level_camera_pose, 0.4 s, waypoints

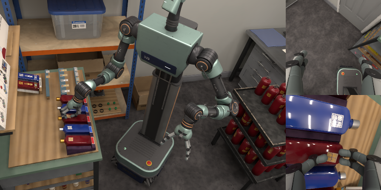R -292 1243 986, -39 91 -15, -80 -42 -43, 24, tips 0 -21 129, 12 20 131, -12 20 130. L 314 1119 731, -23 90 -37, -86 0 52, 126, tips 0 75 145, 12 -74 147, -12 -74 147. Base. Camera 1331, 9 71 70, 99 -13 0
R427811497461591485420458457024t500500500i500500500m500500500 L579780433477590463414500552126t500500500i500500500m500500500 B500500500

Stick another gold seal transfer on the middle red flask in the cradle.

R429810497467594487423466447026t500499500i500501500
